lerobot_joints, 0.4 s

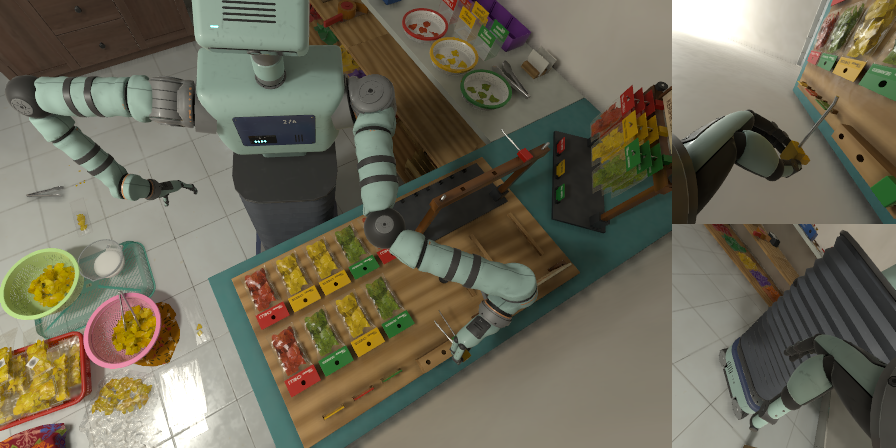R joints -29 96 -35 122 -81 41 40, 63 -379 711, 1 0 -100, -50 87 -1, 81, tips 13 -10 103, 18 89 104, 3 90 105. L joints 87 10 96 72 22 -126 -80, 638 400 948, 43 8 -90, -47 87 -15, 18, tips 13 -24 105, 18 -55 106, 4 -56 105. Torso joints 220. Base. Camera 655 73 1749, -40 7 -91, 8 100 4
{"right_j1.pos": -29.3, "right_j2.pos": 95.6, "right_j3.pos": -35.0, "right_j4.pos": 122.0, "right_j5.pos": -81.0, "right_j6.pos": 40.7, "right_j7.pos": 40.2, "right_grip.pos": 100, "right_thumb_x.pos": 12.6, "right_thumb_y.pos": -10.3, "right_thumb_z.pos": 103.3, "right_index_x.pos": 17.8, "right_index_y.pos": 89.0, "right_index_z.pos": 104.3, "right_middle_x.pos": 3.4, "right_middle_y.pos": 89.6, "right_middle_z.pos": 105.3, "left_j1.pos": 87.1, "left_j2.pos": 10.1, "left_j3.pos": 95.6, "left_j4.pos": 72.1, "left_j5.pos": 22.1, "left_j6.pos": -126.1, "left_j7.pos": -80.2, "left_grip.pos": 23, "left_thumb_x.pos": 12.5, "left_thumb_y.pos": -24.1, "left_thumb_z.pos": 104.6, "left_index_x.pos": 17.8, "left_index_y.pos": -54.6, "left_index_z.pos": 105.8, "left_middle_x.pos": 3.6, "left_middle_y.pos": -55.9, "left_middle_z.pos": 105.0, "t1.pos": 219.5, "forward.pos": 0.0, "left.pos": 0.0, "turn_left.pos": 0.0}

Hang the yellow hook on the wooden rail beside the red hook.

{"right_j1.pos": -29.0, "right_j2.pos": 95.2, "right_j3.pos": -35.2, "right_j4.pos": 121.8, "right_j5.pos": -81.4, "right_j6.pos": 41.0, "right_j7.pos": 40.3, "right_grip.pos": 100, "right_thumb_x.pos": 12.6, "right_thumb_y.pos": -10.3, "right_thumb_z.pos": 103.3, "right_index_x.pos": 17.8, "right_index_y.pos": 89.0, "right_index_z.pos": 104.3, "right_middle_x.pos": 3.4, "right_middle_y.pos": 89.6, "right_middle_z.pos": 105.3, "left_j1.pos": 91.0, "left_j2.pos": 11.2, "left_j3.pos": 101.1, "left_j4.pos": 85.2, "left_j5.pos": 32.5, "left_j6.pos": -129.5, "left_j7.pos": -85.3, "left_grip.pos": 4, "left_thumb_x.pos": 13.5, "left_thumb_y.pos": -29.3, "left_thumb_z.pos": 103.4, "left_index_x.pos": 17.0, "left_index_y.pos": -49.6, "left_index_z.pos": 104.4, "left_middle_x.pos": 3.6, "left_middle_y.pos": -54.4, "left_middle_z.pos": 104.1, "t1.pos": 220.8, "forward.pos": 0.0, "left.pos": 0.1, "turn_left.pos": 0.0}
